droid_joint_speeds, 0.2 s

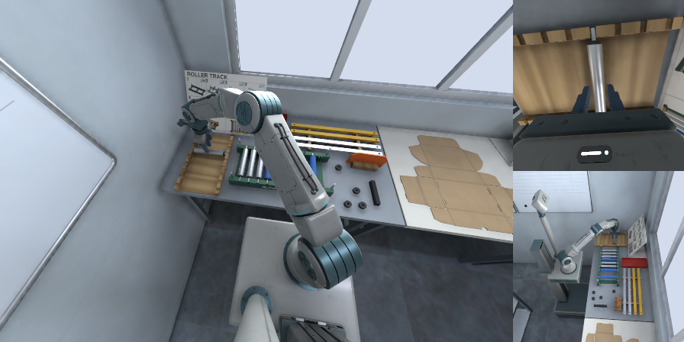R joints -33 61 28 67 -29 59 -27, 502 479 62, 0 0 -100, 100 1 0, 32. Torso joints 555. Base. Camera -9 160 731, 52 7 -85, 14 -99 0

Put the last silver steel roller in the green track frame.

[0.01, 0.10, -0.03, 0.04, -0.02, -0.17, 0.01, 0.71, 0.000, 0.000, 0.000, 0.00]
